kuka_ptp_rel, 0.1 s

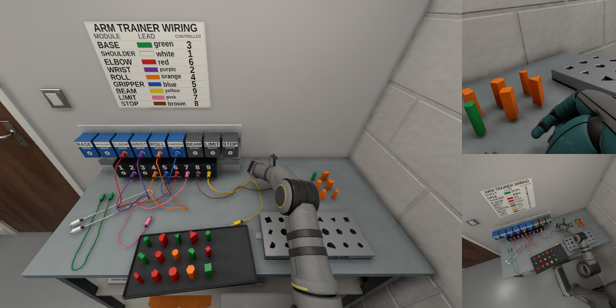R joints 4 63 16 65 106 -87 17, 586 -142 37, 50 -64 -59, -79 -62 0, 13, tips 13 22 104, 12 58 106, 6 36 62. Torso joints 534. Base. Camera 26 158 667, 77 -1 -63, -1 -100 0

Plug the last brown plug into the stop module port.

PTP_REL {A1 -0.06, A2 2.52, A3 0.00, A4 -4.87, A5 0.63, A6 -0.84, A7 -1.02}
